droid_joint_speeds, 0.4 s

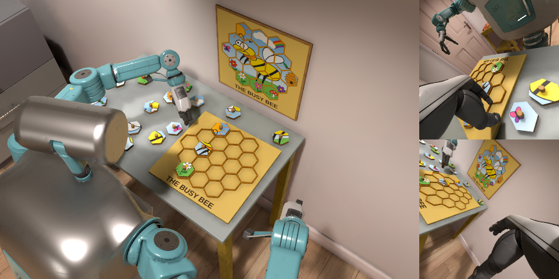R joints 76 119 -54 135 103 -50 7, 379 -404 192, 0 0 -100, 97 26 0, 96, tips 15 -12 123, 21 106 124, 4 106 125. L joints 93 27 -77 64 113 -86 -81, 574 128 72, 1 0 -100, 44 90 0, 12, tips 15 -28 125, 15 -67 125, 7 -43 74. Torso joints 169. Base. Camera -13 -525 1104, 44 40 -80, 62 -78 -5

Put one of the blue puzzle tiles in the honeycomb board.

[0.00, 0.00, 0.00, 0.00, 0.00, 0.00, 0.00, 0.00, 0.000, 0.000, 0.000, 0.000, 0.000, 0.000, 0.000, 0.000, 0.000, -0.07, 0.09, 0.00, 0.02, -0.01, -0.28, -0.48, 0.87, 0.000, 0.000, 0.000, 0.000, 0.000, 0.000, 0.000, 0.000, 0.000, 0.000, 0.000, 0.000, 0.000]
